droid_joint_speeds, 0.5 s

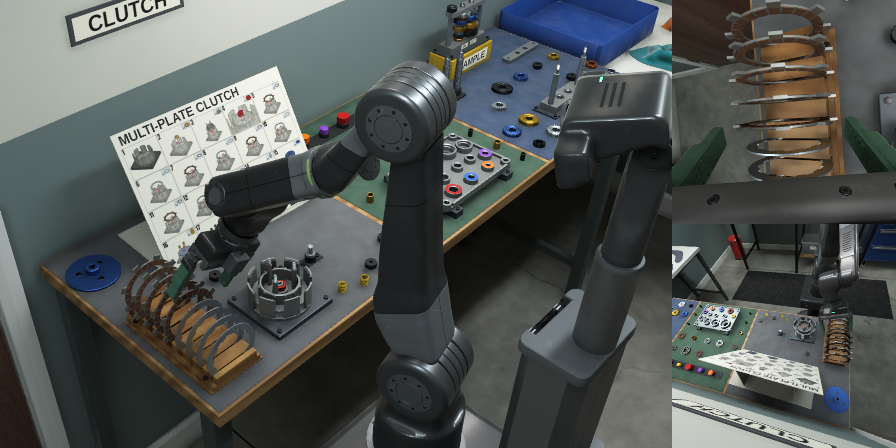R joints -14 16 106 28 35 -3, 472 107 989, 34 37 -87, 2 -92 -38, 110. Torso joints 434. Base. Camera -395 713 1945, 53 -58 -62, -73 -69 2

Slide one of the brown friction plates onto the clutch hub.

[-0.04, 0.07, 0.03, 0.05, -0.10, -0.04, 0.00, 0.000, 0.000, 0.000, 0.000]
